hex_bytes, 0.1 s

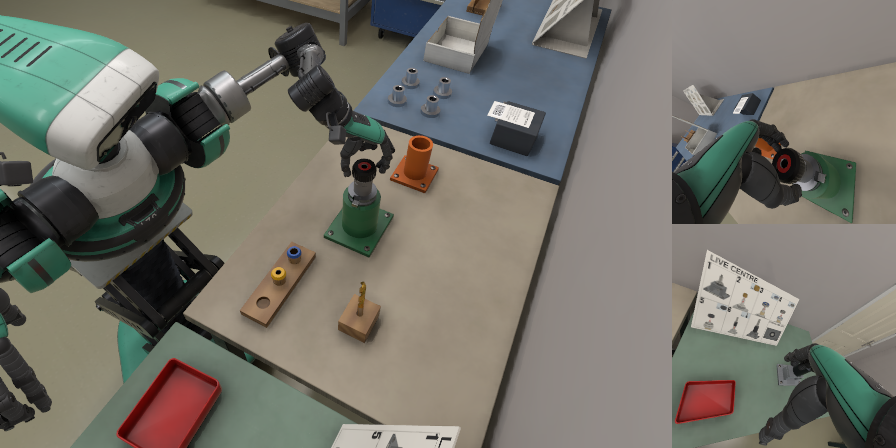R -334 473 191, 0 100 0, 54 0 -84, 96, tips 15 -12 123, 21 106 124, 4 106 125, -13 107 122, -28 104 102. L 68 634 666, 0 100 -1, -96 -1 -27, 57, tips 15 -10 124, 23 -83 126, 6 -83 126, -10 -41 66, -22 -39 60. Base. Camera 1708, 1 78 63, 100 -1 0

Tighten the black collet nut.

8008008008008008000008008008008008008008008008008008008008008008007F88007F77FD8095F865F800800800800800800800800800800800800800800800800800800
